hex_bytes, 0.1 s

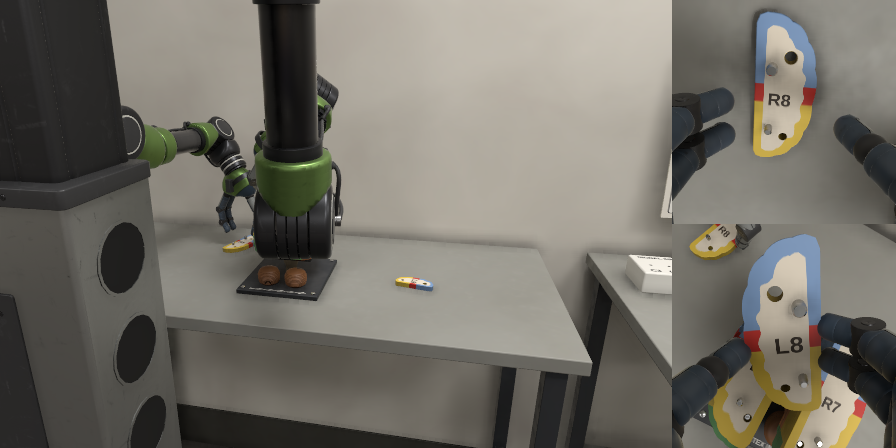R -123 260 1016, -6 85 53, 93 -15 34, 40, tips 0 -29 145, 12 28 146, -12 28 146. L -238 402 1168, -1 100 1, 87 1 -50, 60, tips 0 39 146, 12 -38 147, -12 -37 146. Base. Camera 452, 0 32 95, 100 0 0

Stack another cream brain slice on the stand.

7CE7DE8117EF6C394FCCD800800800800800800800800800800800800800800800868800800800800800800800800800800800800
